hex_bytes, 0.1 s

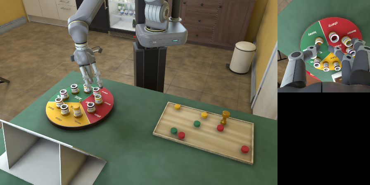R -270 652 980, 3 100 -4, 53 -5 -85, 21, tips 0 -23 174, 30 94 176, 0 21 177, -30 95 176. Base. Camera 769, 0 60 80, 100 1 0

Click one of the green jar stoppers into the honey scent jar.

7EA7D283D800800800F57800800800800800800800800800800800800800800800
